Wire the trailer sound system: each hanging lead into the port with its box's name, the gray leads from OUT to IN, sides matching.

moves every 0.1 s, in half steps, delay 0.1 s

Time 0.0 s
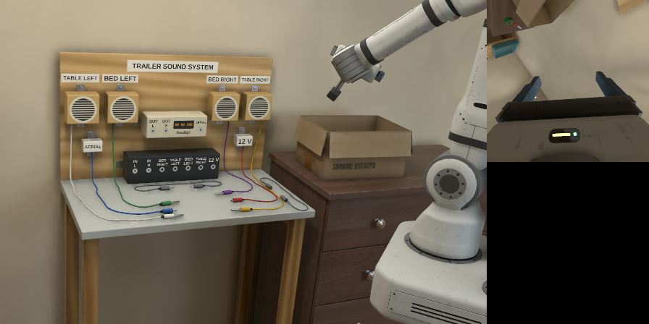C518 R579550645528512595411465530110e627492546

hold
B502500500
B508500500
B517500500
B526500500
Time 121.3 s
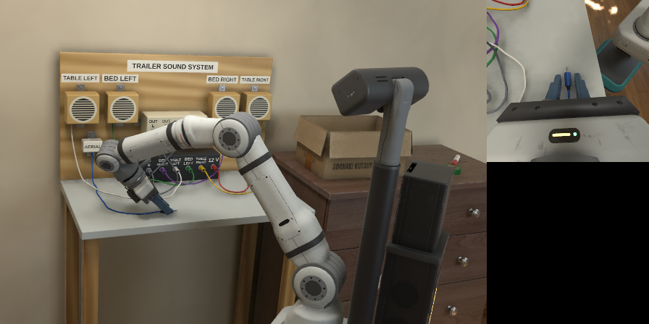C518 R460666648566571526537500407026e502593601

hold
R500498500500500500474
hold
hold
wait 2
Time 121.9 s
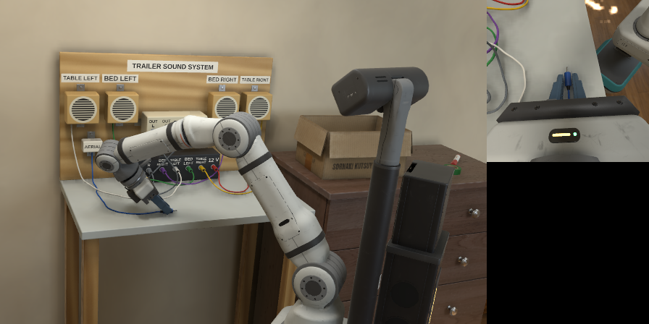C518 R460666648566571526537500407013e502592601

hold
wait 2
R501488502500496500500
R501468502500488500500
R502444506500478500500
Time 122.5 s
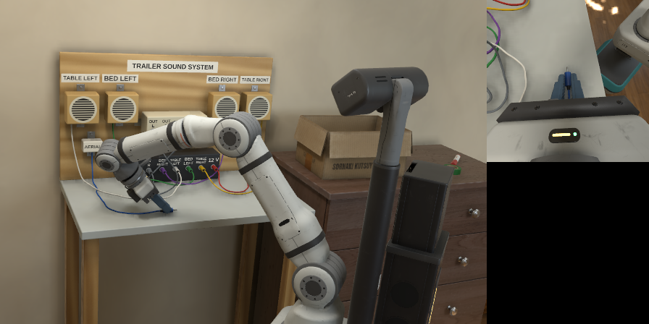C518 R460665648565571527538500408012e503592601

R504426513500468500500
R510418524500462500500
R519418534500460500500
R523422541500460500500
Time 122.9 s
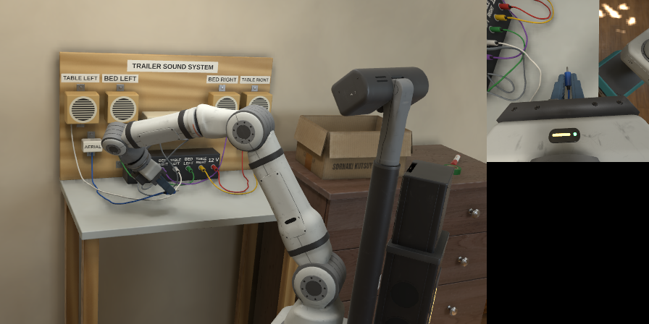C518 R461650652558571541558500418012e510586597

R524426545500460500500
R524426543502460499500
R524426543502460499500
R524428545500460500500
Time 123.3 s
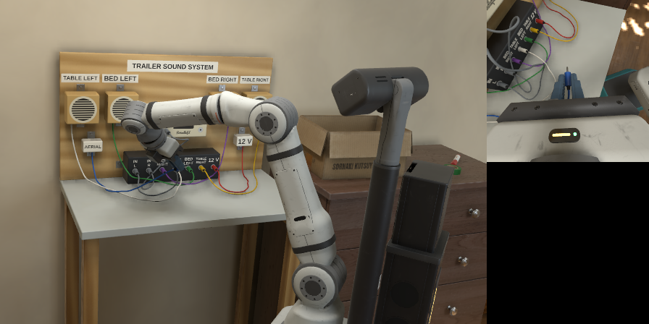C518 R466635661544571555578500438012e523580594

R523434547500460500500
R526442549500460500500
R525450553500460500500
R527458559501460502500
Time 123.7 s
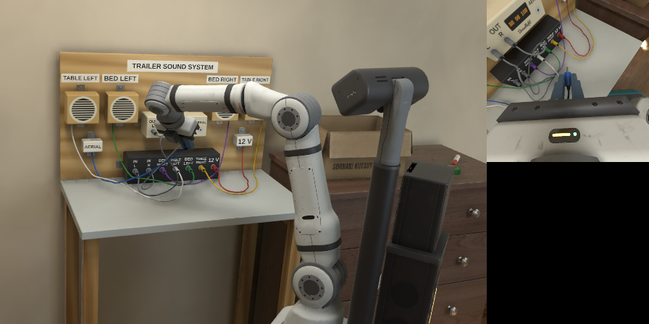C518 R470623670527571565592499462012e535575591

R528468563501460502500
R529478566502460499500
R531488572502460499500
R530496576500460500500
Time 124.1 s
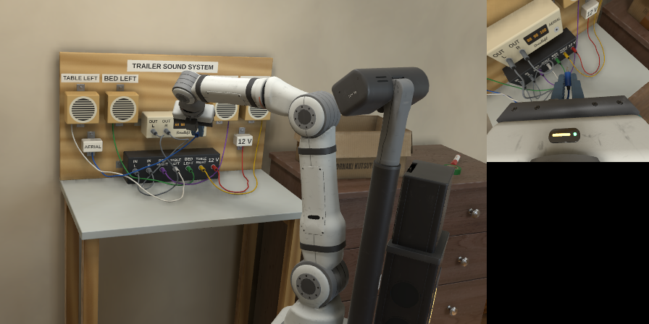C518 R475617683508571570599500489012e545573589

R533500578500460500500
R528504575500460500500
R522510571500460500500
R511520563500462500500
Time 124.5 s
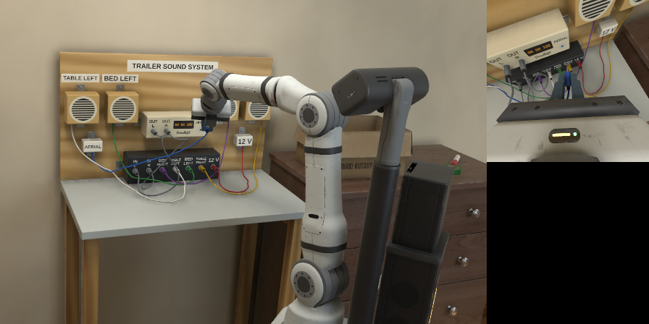C518 R481617699488572569599500517012e550572589

R500530552502468499500
R491532538502474499500
R487530527502480499500
R493520517500486500500
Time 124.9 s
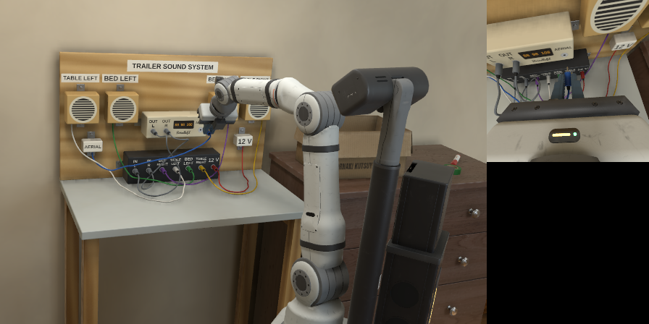C518 R481623709474572565593500537012e549573594

hold
hold
hold
hold
R493498513
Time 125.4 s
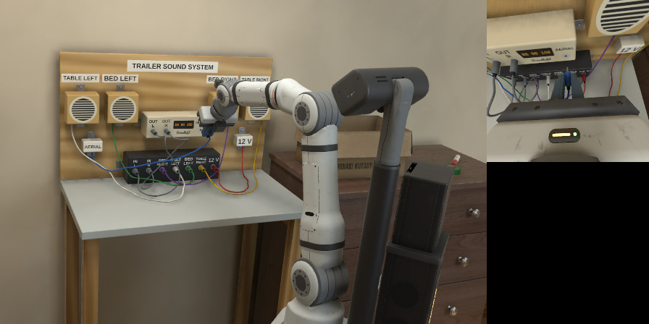C518 R480625710471572563591500541012e548573596

R486496523499498498500
R487498525
R491498519
R496498514
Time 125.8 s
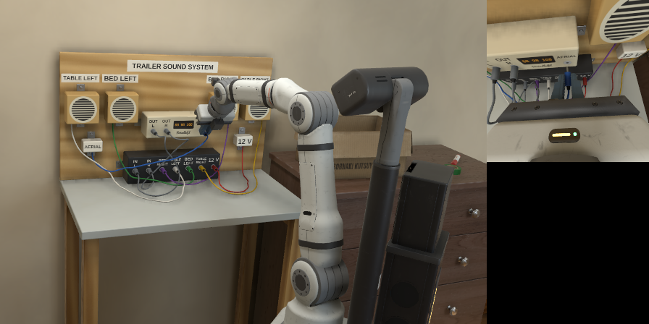C518 R478625714471572563591500542012e546574599

R495500512
R495500510
R496498508
R497498505
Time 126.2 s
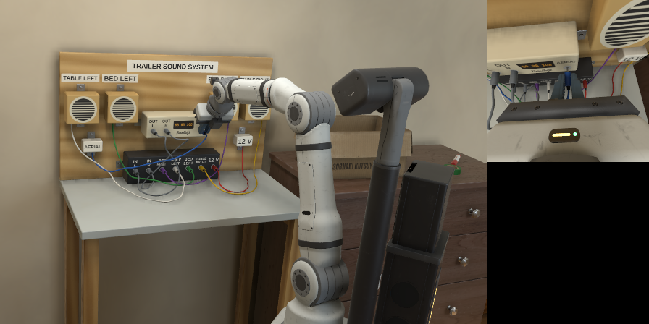C518 R477625716471572563591500542012e545575602

hold
hold
R496500508
R494500514
R491500519
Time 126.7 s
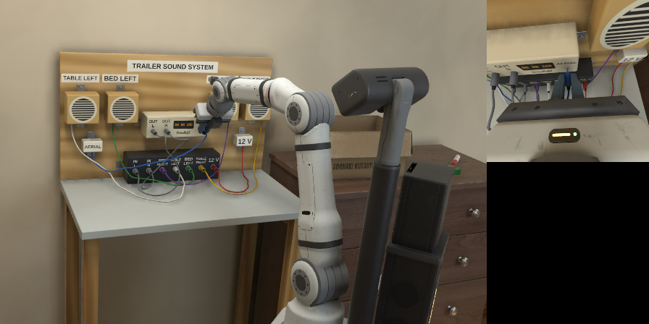C518 R476625717471572563591500542012e544575603

R491500519
R490500522
R490500522
R491500519
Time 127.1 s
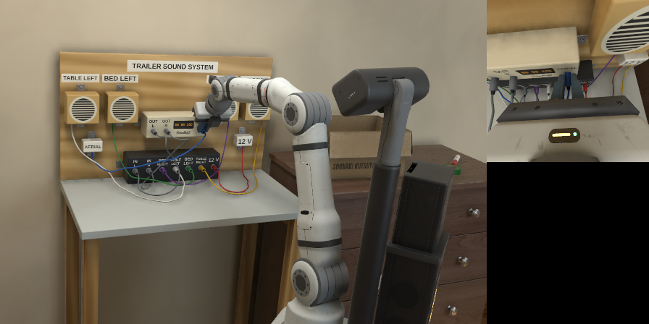C518 R476625719472573562591500542012e543576605

hold
hold
R494500514
R496500508
R499500503
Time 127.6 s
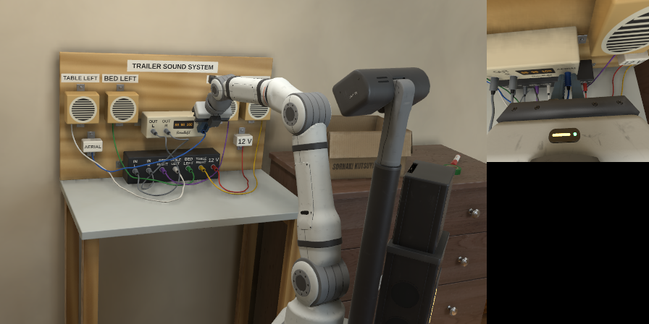C518 R476625719472574561591500542012e542577605

R501500497
hold
hold
R501498496500500500514
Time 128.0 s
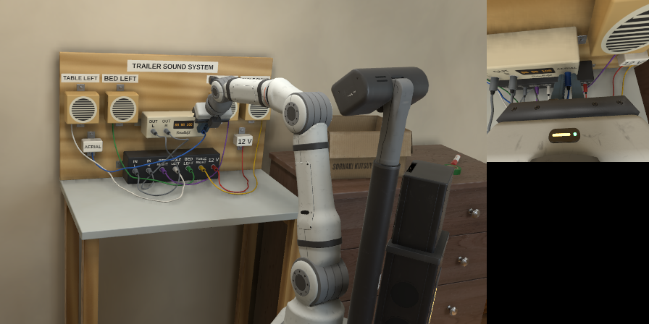C518 R476625719471572563591500542012e543576604

hold
hold
R501498497
hold
hold
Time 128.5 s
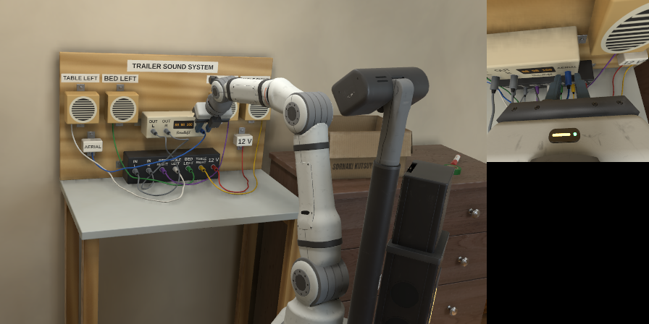C518 R476624718471572563591500542026e543576604

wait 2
R501496497
R507490483
R515482466
R523470445
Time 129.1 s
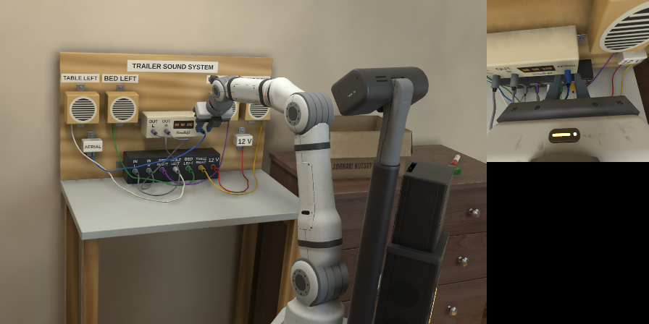C518 R477623716471572563591500542026e544575603

R528464435
R529462432
R524468444
R515482466
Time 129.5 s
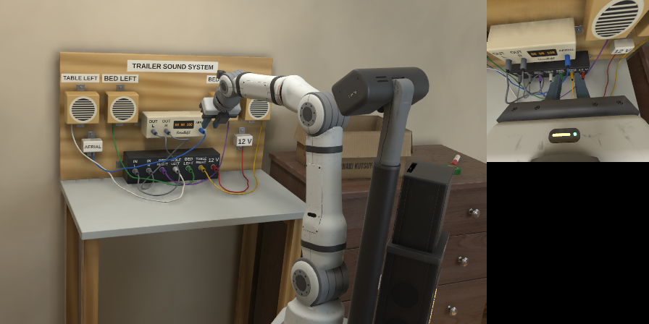C518 R482617704471572563591500542026e551573592

hold
hold
hold
hold
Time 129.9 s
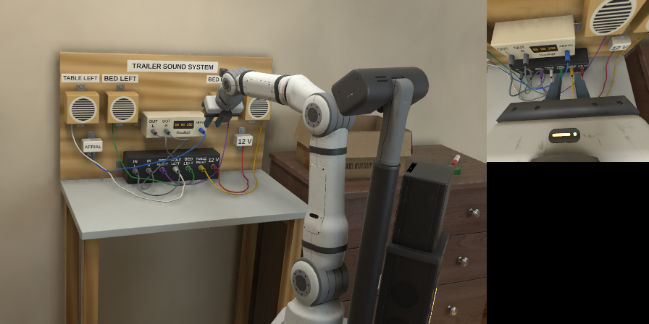C518 R483615701471572563591500542026e553572588

R508488485500500500540
R515476466500500500540
R524462444500500500540
R527456433498500501540
R530450428498500501540
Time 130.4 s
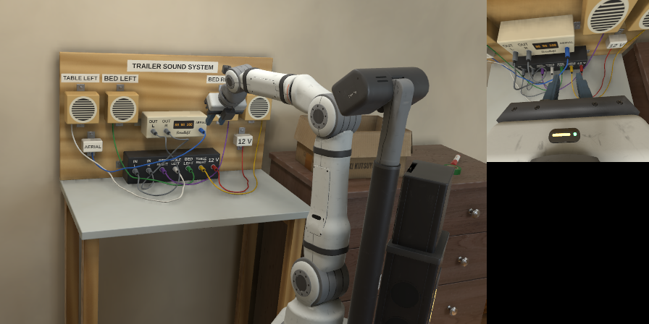C518 R486611695471572563591500542036e557571583

R532448427500500500540
R528456437500500500540
R523464447500500500540
R517474461500500500538
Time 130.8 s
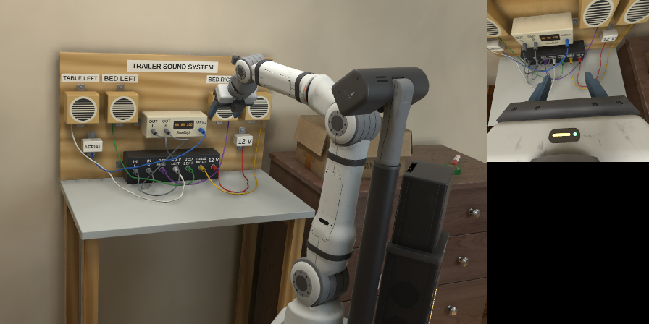C518 R492601681471572563591500542072e565572571

R512480471
R507488483
hold
hold
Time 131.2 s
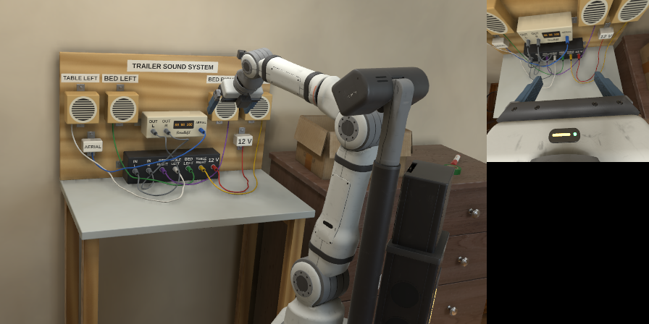C518 R495597675471572563591500542108e569572567

hold
hold
hold
hold
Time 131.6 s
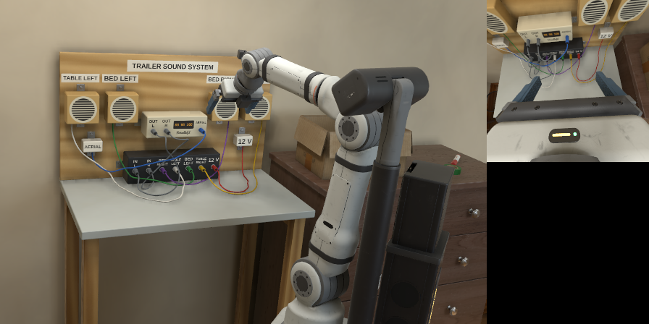C518 R495597675471572563591500542110e569572567

hold
hold
hold
hold
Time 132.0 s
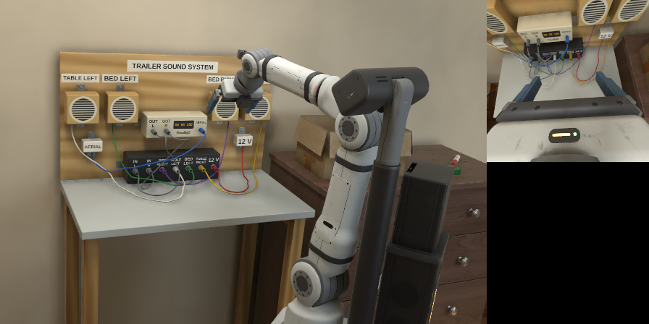C518 R495597675471572563591500542110e569572567

done
